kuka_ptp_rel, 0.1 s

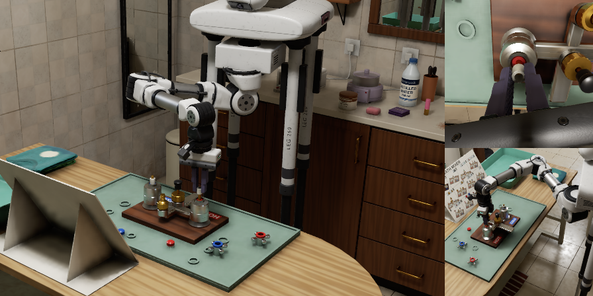R joints 52 100 -84 111 -78 91 58, 697 35 146, 0 0 -100, 3 -100 0, 15. Torso joints 606. Base. Camera 2271 661 935, -88 -31 -36, -35 94 3

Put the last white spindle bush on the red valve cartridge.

PTP_REL {A1 -0.01, A2 -0.19, A3 -0.28, A4 0.08, A5 -0.26, A6 -0.19, A7 0.04}
GRIP(6.7)
